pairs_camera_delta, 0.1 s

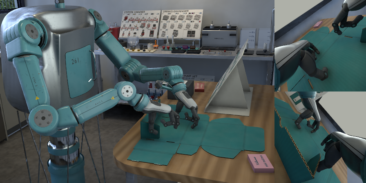R 106 143 1167, 26 91 32, 96 -27 1, 39, tips 14 9 115, 15 84 116, 6 43 74. L 190 135 1272, -13 99 11, -75 -17 64, 39, tips 15 -10 114, 15 -84 116, 6 -43 74. Base. Camera 539, -5 -95 -31

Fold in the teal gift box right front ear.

R: position x=+9 y=+5 z=+27 rotation rx=-0.7 ry=-1.1 rz=+5.0 grip=+1 thumb thumb_x=+1 thumb_y=+0 thumb_z=+0 index index_x=+0 index_y=+0 index_z=+0 middle middle_x=+0 middle_y=+0 middle_z=+1 | L: position x=-1 y=+15 z=+7 rotation rx=+0.3 ry=-0.1 rz=+0.2 grip=-1 thumb thumb_x=-2 thumb_y=-2 thumb_z=+1 index index_x=+0 index_y=-2 index_z=+1 middle middle_x=+0 middle_y=+0 middle_z=+0 | base forward=+0 left=+0 turn_left=+0.0
